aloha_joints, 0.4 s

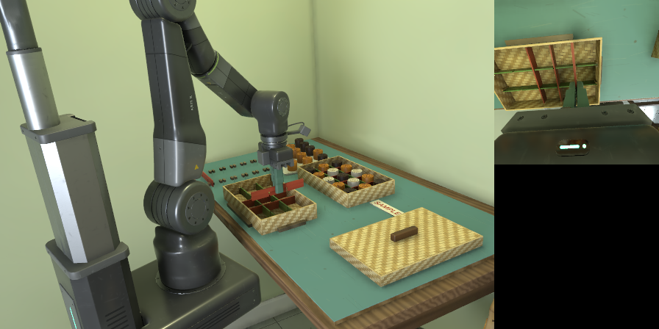R joints -11 13 118 0 50 28, 355 -7 102, 0 0 -100, -29 -96 0, 2. Torso joints 427. Base. Camera -353 -773 554, 59 74 -34, 75 -65 -10
[-0.197, 0.223, 2.054, 0.003, 0.865, 0.487, 0.02, 0.427, 0.000, 0.000, 0.000]

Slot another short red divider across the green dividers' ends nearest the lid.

[-0.218, 0.254, 2.126, -0.045, 0.704, 0.544, 0.00, 0.427, 0.000, 0.000, 0.000]
